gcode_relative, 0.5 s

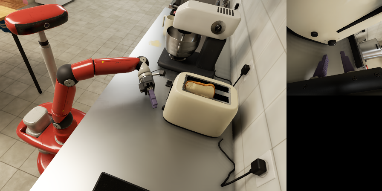R 572 74 938, 59 -74 -33, 0 -41 91, 34. Camera 630 -462 1538, -15 68 -72, 94 32 11

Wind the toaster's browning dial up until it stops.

G91 G1 X12.9 Y-0.8 Z0.4 A-0.2 B0.1 C0.0 S31.4
